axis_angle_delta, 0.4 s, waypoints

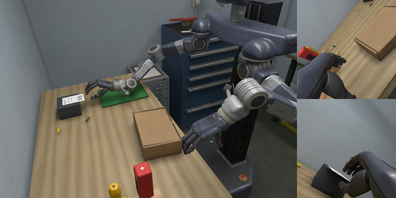R 750 -224 881, 88 2 -47, 47 1 88, 26, tips 15 27 124, 21 67 126, 4 67 125, -13 68 121, -27 70 109. L 432 401 952, 0 0 -100, -94 34 0, 96, tips 15 12 123, 21 -105 124, 4 -107 125, -13 -106 122, -28 -102 104. Base. Camera 751 837 1480, -25 -80 -54, -94 34 -6

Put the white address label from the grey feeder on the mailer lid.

right position: 3.4 0.1 -0.2; rotation: 0.03 0.63 -0.78 0.2; gripper: 2.6; thumb: 0.0 0.0 -0.1; middle: 0.0 0.1 0.0; ring: 0.0 0.0 0.1; little: 0.0 0.0 0.0
left position: 0.0 0.0 0.0; thumb: 0.0 0.0 0.0; index: 0.0 -0.1 0.0; middle: 0.0 0.0 0.0; ring: 0.0 0.0 0.0; little: -0.1 -0.3 -0.2
base: 0.1 -0.1 0.0
